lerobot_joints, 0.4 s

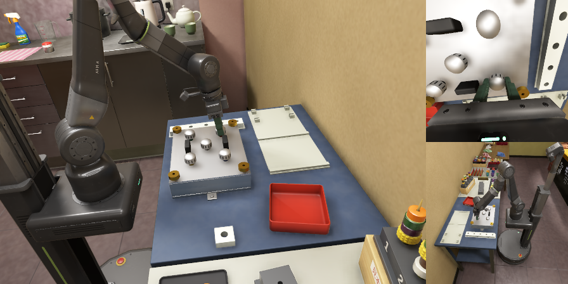R joints -28 29 104 -6 41 34, 471 129 88, 13 0 -99, 4 100 0, 34. Torso joints 502. Base. Camera 438 -750 608, 0 84 -54, 99 -7 -10
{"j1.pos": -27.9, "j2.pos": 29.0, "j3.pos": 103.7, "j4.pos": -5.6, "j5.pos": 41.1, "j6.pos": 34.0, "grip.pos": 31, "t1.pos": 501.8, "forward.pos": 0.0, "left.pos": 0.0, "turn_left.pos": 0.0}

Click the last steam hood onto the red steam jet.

{"j1.pos": -27.8, "j2.pos": 29.9, "j3.pos": 104.1, "j4.pos": -5.3, "j5.pos": 40.0, "j6.pos": 33.8, "grip.pos": 22, "t1.pos": 499.6, "forward.pos": 0.1, "left.pos": 0.0, "turn_left.pos": 0.0}
